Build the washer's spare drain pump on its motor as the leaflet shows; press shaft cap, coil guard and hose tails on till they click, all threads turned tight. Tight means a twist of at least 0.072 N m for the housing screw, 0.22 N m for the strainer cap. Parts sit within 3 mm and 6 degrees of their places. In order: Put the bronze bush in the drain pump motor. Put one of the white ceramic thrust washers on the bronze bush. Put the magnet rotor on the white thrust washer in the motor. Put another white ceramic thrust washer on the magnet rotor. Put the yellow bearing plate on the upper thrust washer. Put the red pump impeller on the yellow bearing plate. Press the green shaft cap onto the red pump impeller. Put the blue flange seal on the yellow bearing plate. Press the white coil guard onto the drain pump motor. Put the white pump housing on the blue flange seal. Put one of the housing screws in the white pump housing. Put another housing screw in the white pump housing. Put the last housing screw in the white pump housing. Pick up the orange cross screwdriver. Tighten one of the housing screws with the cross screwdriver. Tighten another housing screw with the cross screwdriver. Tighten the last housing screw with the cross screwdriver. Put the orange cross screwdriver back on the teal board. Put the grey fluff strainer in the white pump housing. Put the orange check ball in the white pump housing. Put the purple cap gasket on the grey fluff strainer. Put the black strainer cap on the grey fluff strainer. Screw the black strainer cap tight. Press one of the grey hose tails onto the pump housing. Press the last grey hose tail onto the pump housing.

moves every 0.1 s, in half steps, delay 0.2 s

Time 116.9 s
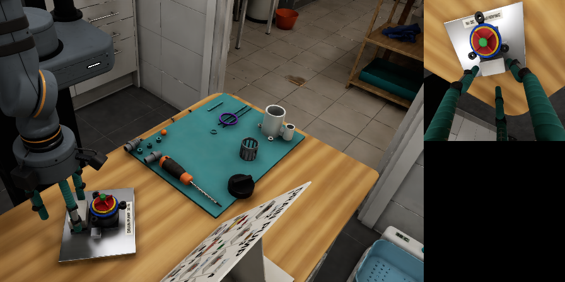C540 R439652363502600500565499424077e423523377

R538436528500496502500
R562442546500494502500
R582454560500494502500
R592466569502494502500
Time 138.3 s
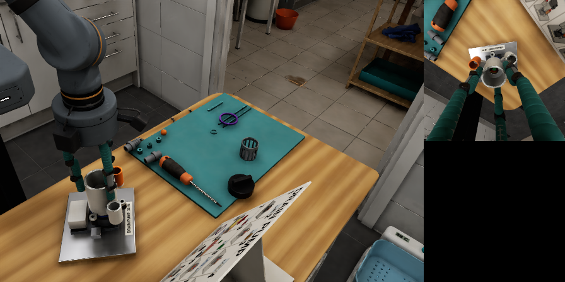C540 R457633366500600500570500429058e417516366

hold
hold
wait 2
R500480500
R500460500500498500460
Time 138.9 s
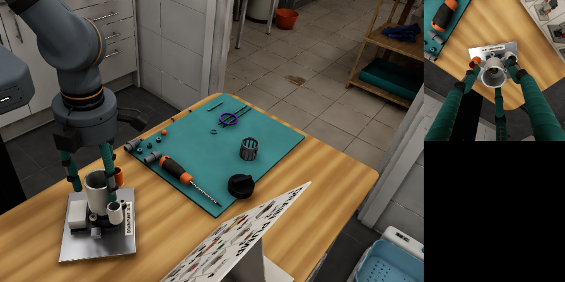C540 R457633366500600500570500429069e417516366

R500448502500496500460
R502448506500494500460
R508462526500484500460
R512482552500472500462
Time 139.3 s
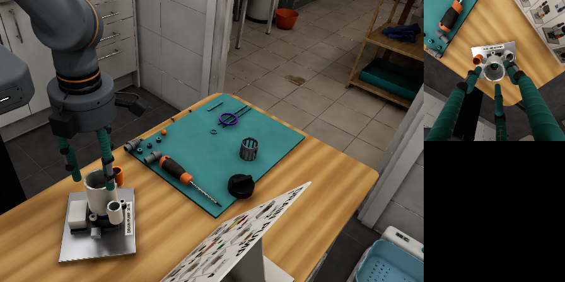C540 R457624367501600500571499430059e413513366

R518504582500458502500
R523518606500448502500
R525528618500442500500e546522558
R525534618500440500500
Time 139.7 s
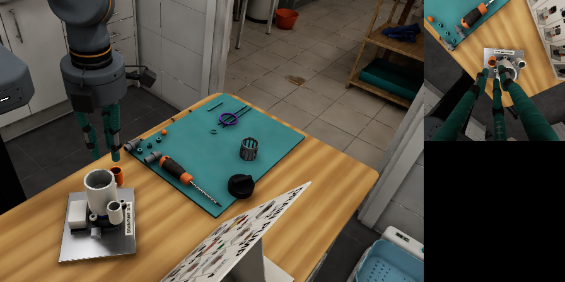C540 R461622380500600500587500450024e413512371

R523536616500440500500
R527538618500440498500
R527540616498440496500
R525540614492440494500
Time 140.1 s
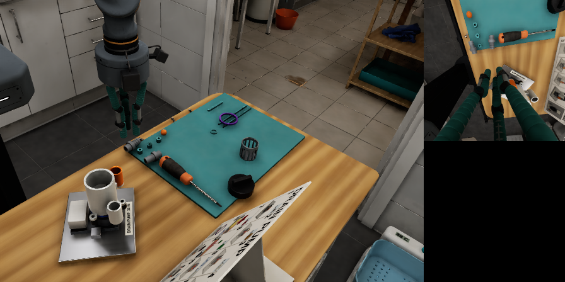C540 R466629406500600499600500494017e424517386

R527540614482440492500
R529542614472440488500
R531544612466440486500
R531544610462442488500
